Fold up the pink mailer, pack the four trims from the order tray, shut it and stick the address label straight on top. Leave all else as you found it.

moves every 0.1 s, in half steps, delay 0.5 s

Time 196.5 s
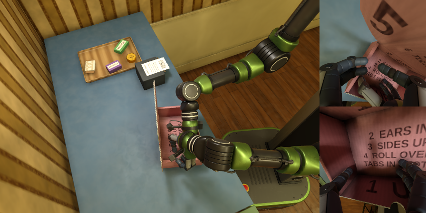C559 R521721338503596473495527596098t500445647i512565644m488554647e597664404 L508704322470595504442479578020t500519629i512482631m488482630e620668305

R507528493t500484495 L498504498500498500500
Rt500483495i500487504m500504499
Rt500484495i500488504m500503499
hold
Rt500489497
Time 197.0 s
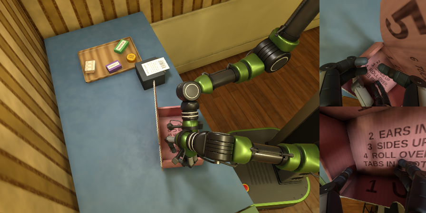C559 R521721338503596474495526596100t500444647i512564645m488558647e597664404 L508706323474596499426480565020t500519629i512482631m488482630e620668306

Rt500492498i500495503m500502500
Rt500494499i500497502
Rt500496499i500498502 L500502498
Rt500497500i500500502m500503500 L499502494498500500500
Rt500498500i500501502 L498504487496498499500
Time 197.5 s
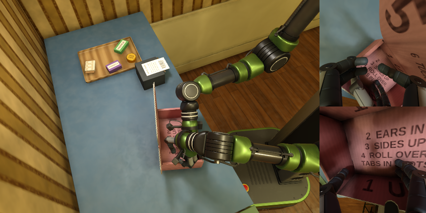C559 R521721338503596473494527596108t500433644i512557647m488560646e597664404 L508706322474596499426480564020t500519629i512482631m488482630e620668305

Rt500499500i500502501 L499508485
Rt500499500i500502501 L498510487
Rt500500499i500503501 L500514492
Ri500503501 L499518496
Rt500501500i500504501 L498522498
Rt500501500 L498522500
